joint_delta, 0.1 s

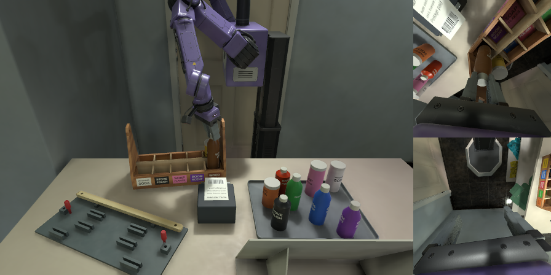R joints 156 25 60 115 -7 -91 86, 345 -48 421, 0 0 -100, -13 99 0, 94. L joints 132 -1 -60 131 62 -60 138, 191 470 192, -24 -18 -95, 60 -80 0, 24. Torso joints 823. Base. Camera 206 1292 640, 1 -87 -49, -100 -1 -1

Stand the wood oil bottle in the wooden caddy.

R500501499501499500500500 L467541538488530553462477 B500500500
